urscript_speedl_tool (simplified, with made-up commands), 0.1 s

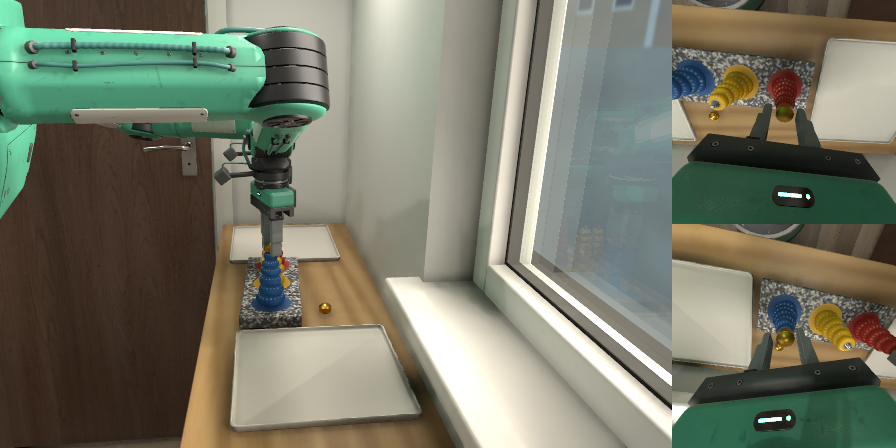R -116 367 1008, -1 100 0, -46 -1 89, 35. L -136 364 1208, 0 100 0, -2 0 100, 35. Base. Camera 516, 1 30 95, 100 -2 0

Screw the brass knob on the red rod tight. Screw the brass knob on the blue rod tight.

right: speedl(in_tool([0.002, 0.001, -0.004, 0.00, 0.00, 0.00]), a=5)
right: rq_move(175)
left: speedl(in_tool([0.002, -0.004, 0.001, 0.00, 0.00, 0.00]), a=5)
left: rq_move(173)
set_base([0.000, 0.000, 0.00])
